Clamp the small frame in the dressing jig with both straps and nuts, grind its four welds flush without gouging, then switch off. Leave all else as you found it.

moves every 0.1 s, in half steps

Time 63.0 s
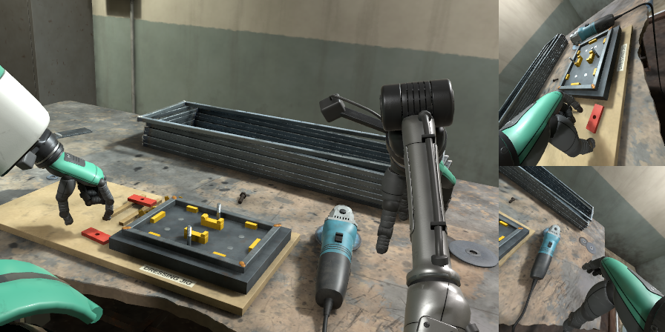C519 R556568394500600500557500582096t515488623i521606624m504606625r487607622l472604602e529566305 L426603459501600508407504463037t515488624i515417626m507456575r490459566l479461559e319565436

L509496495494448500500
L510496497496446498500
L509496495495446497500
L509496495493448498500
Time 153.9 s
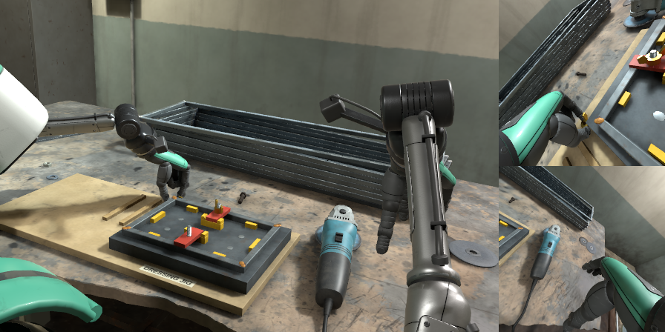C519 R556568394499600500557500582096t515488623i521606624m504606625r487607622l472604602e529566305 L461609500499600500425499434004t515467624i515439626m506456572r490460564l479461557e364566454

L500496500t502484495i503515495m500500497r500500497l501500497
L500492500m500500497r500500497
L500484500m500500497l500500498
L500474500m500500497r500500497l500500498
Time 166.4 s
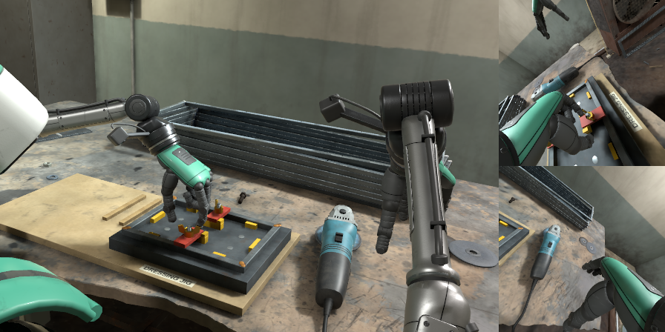C519 R556568394500600500557500582096t515488623i521606624m504606625r487607622l472604602e529566305 L475596448500600500408500538027t515482625i514425625m507456574r490460566l479461559e374567454

L491500471i500494500
L482500476e480494501
L474498482
L470498489i502501500
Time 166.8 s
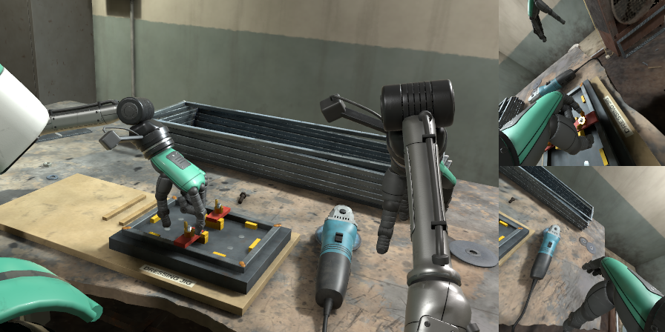C519 R556568394499600500557500582096t515488623i521606624m504606625r487607622l472604602e529566305 L473596443500600500408500538030t515482625i513418625m507456574r490460566l479461559e370566454

L474500494i502503500
Li503506500
Li503509500
Li503512500
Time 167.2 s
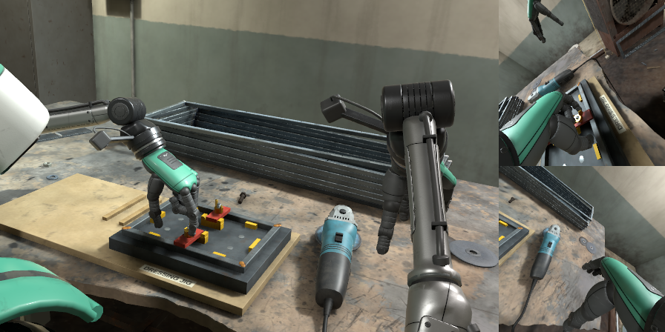C519 R556569394499600500557500582096t515488623i521606624m504606625r487607622l472604602e529566305 L470596443500600500408500538032t515482625i514415625m507456574r490460566l479461559e367567454

Li503513500
Li503514500
Li503505500
L502496499t500494500i501501500
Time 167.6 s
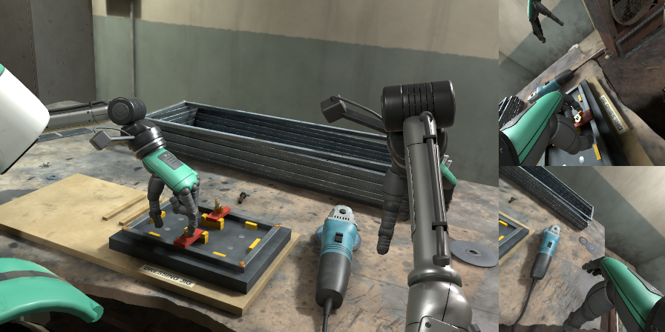C519 R556569394499600500557500582096t515488623i521606624m504606625r487607622l472604602e529566305 L470596443500600500408500538031t515482625i515417626m507456574r490460566l479461559e367567454

L510494497t500489500i501500500
L512486495t500489500i500499500
L507478499t500496500i500501500
L504478502500486500500t500498499i500507500r500500499
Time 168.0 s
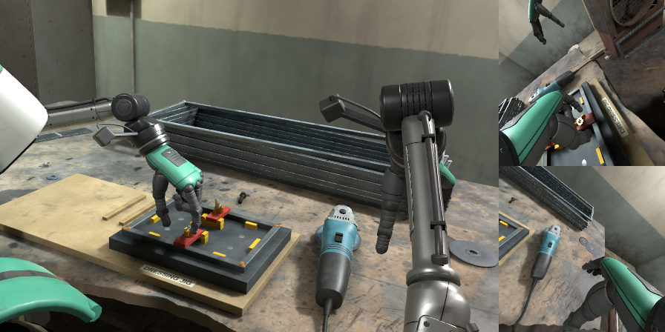C519 R556568394500600500557500583096t515488623i521606624m504606625r487607622l472604602e528566305 L472593442500600500408500538021t515472625i515416626m507456574r490460566l479461559e370566454

L504484502500464500500t500498500i500503500r500500501
L507490502500444500500t500497500i500506500r500500501
L507492502500430500500i500509500e490468498
L506496500500422500500t500498500i500512500e495462497
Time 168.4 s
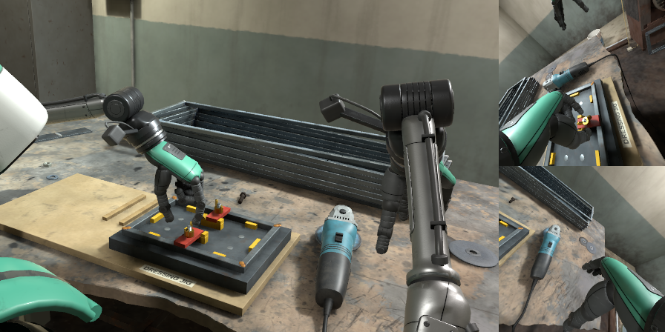C519 R556568394499600500557500582096t515488623i521606624m504606625r487607622l472604602e529566305 L473591443500600500400500504015t515470624i515424626m507456574r490460567l479461559e368562454

L506498500500418500500i500513500
L506500500500418500500t500497499i500503499r500500499
L507500499500418500500t500501500i500501500
L506500500501418502500t500501500i500502500
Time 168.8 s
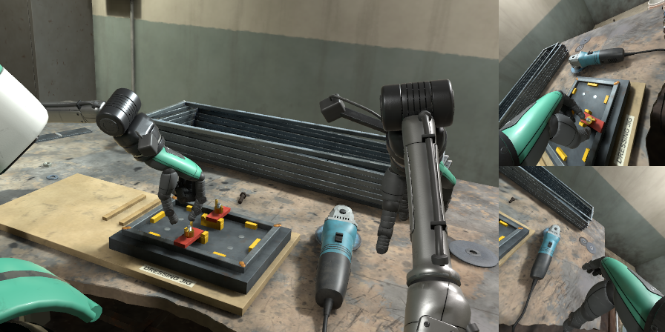C519 R556568394499600500557500582096t515488623i521606624m504606625r487607622l472604602e529566305 L474591443500600500415500448008t516468624i515434625m507456574r490460566l479461559e372556453

L506500500501418502500t500496499i501508499m500500499r500500499l500500499e562470486
L507498502500418500500t500489497i501513497m500500497r500500497l501500497
L507498502500418500500t499500500i500502500m500500501r500500501l500500501
L506500500500418503500t500499500i500501500m500500501r500500501l500500501e571480476
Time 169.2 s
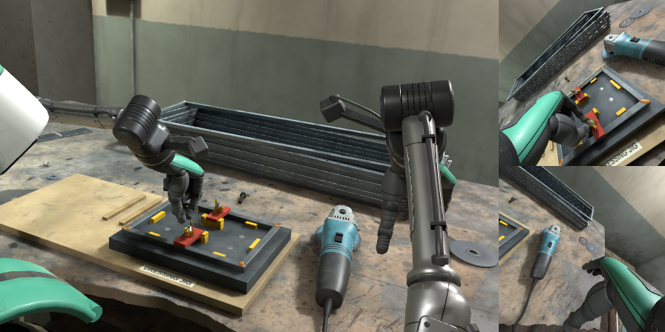C519 R556568394500600500557500582096t515488623i521606624m504606625r487607622l472604602e529566305 L475590443501600500457500410000t515462623i516443624m507456572r490460564l479461558e384551450

L506502500500418503500t500506502i499495502e572468467
L506500500501418502500m500500501e567444456
Re500500500 L504500502501418502500e563432444
L504498502500420500500i500499500e562438440
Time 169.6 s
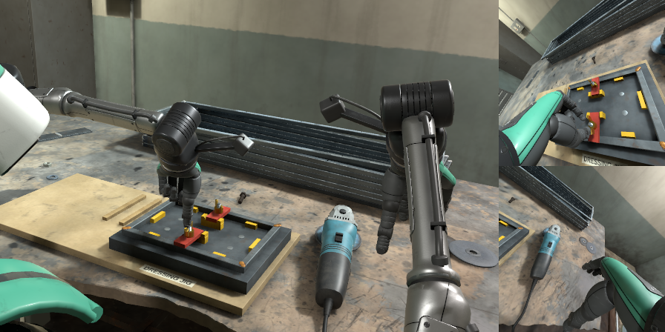C519 R556568394500600500557500582096t515488623i521606624m504606625r487607622l472604602e529566305 L477591444500600500514500401005t515468624i515439626m507456574r490460566l478461559e398541442

L504498502500422500500e561460442
L504498502500432500500e552476450
L504498502500446500500e543484458
L503498500500468500500
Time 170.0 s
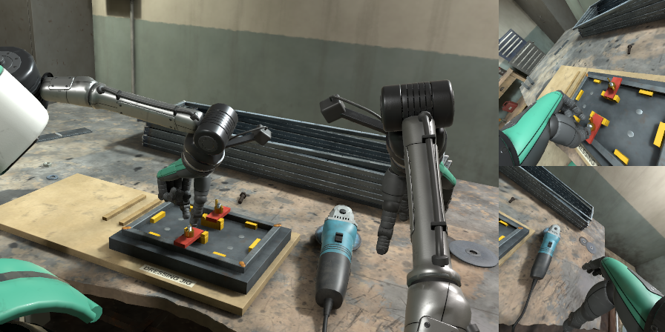C519 R556569394499600500557500582096t515488623i521606624m504606625r487607622l472604602e529566305 L478591444500600500559500419006t515468625i516438626m507456575r490460566l478461559e409534431

L500498500
L499500498500498500500
hold
L500500500
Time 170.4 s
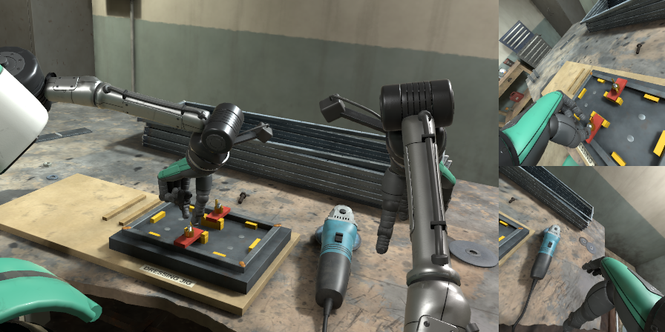C519 R556568394499600500557500582096t515488623i521606624m504606625r487607622l472604602e529566305 L478591444500600500564500423006t515468625i516438626m507456575r490460566l478461559e410534430

hold
hold
L499510498
L499522498
L499526498
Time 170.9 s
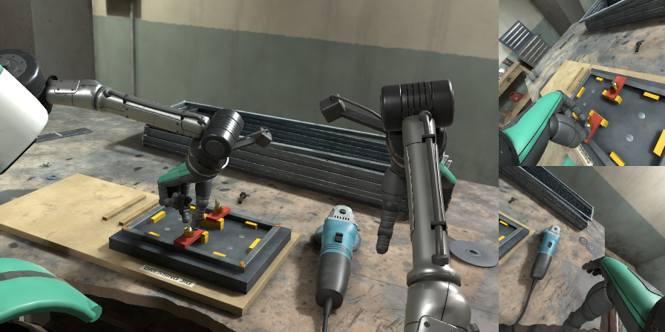C519 R556568394499600500557500582096t515488623i521606624m504606625r487607622l472604602e529566305 L478594444500600500564500423006t515468625i516438626m507456575r490460566l478461559e410535431

L499520498500504500500
L499510498500526500500
L500504500500550500500
L497500500500564500500e457480521
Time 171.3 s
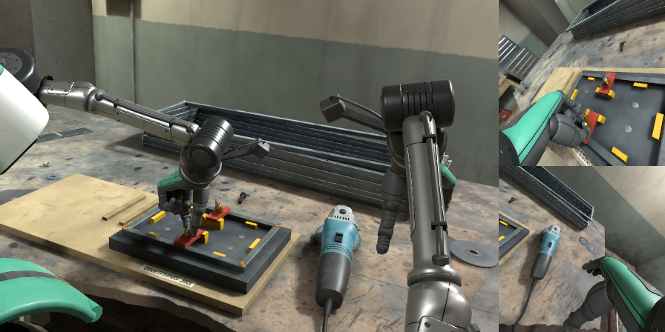C519 R556568394499600500557500582096t515488623i521606624m504606625r487607622l472604602e529566305 L478596444500600500544500410006t515468625i515438626m507456575r490460566l478461559e407535433

L499498498500564500500
L500498500500558500500
L500498500499552498500t497499499
L500500500499548498500t496499499i501502499
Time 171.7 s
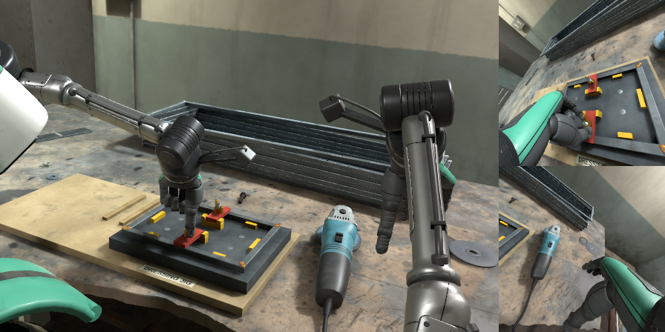C519 R556568394499600500557500583096t515488623i521606624m504606625r487607622l472604602e529566305 L477596444500600500505500400008t519469625i515436626m507456575r490460566l478461559e398533438

L503500500500546500500t494499499i500503499e463496516
L503498500500544500500
L502498499499544498500
L502498499499544498500t496494498i501508498m500500498r500500499l501500499
